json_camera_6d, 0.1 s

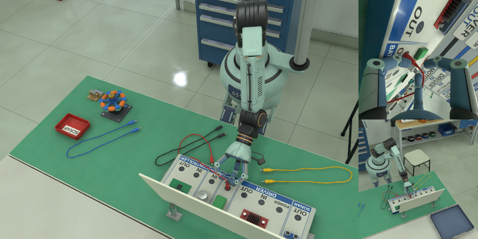R 173 225 1258, -37 93 -6, -32 -19 -93, 30, tips 0 -24 133, 18 11 132, -20 12 132. Base. Camera 1191, -9 -65 -75
{"arm": {"position": [0.173, 0.225, 1.258], "rotation": [0.870, 0.323, -0.373, -0.324, -0.195, -0.926], "gripper": 0.030, "thumb": [0.000, -0.024, 0.133], "index": [0.018, 0.011, 0.132], "middle": [-0.020, 0.012, 0.132]}, "base": [0.000, 0.000, 0.000]}

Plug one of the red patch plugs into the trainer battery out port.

{"arm": {"position": [0.176, 0.214, 1.259], "rotation": [0.870, 0.323, -0.373, -0.323, -0.197, -0.926], "gripper": 0.032, "thumb": [0.000, -0.023, 0.133], "index": [0.017, 0.010, 0.132], "middle": [-0.021, 0.014, 0.133]}, "base": [0.000, 0.000, 0.000]}
